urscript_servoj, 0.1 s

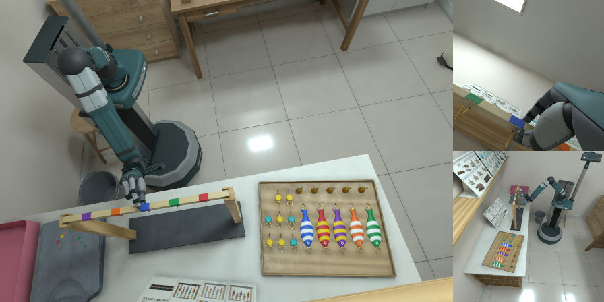R joints 58 39 103 -93 3, 443 -575 1240, 56 -83 7, -7 4 100, 4, tips 15 33 124, 16 60 125, 7 45 62. Torso joints 648. Base. Camera 765 -670 1908, -15 38 -91, 99 14 -10
servoj([1.0072, 0.6871, 1.7898, -1.6200, 0.0445])
rq_move(244)
set_thumb([0.015, 0.033, 0.124])
set_index([0.016, 0.060, 0.125])
set_middle([0.007, 0.045, 0.062])
set_torso([0.648])
set_base([0.000, 0.000, 0.0000])

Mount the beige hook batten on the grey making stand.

servoj([1.0106, 0.6925, 1.7906, -1.6289, 0.0547])
rq_move(255)
set_thumb([0.017, 0.042, 0.122])
set_index([0.017, 0.052, 0.123])
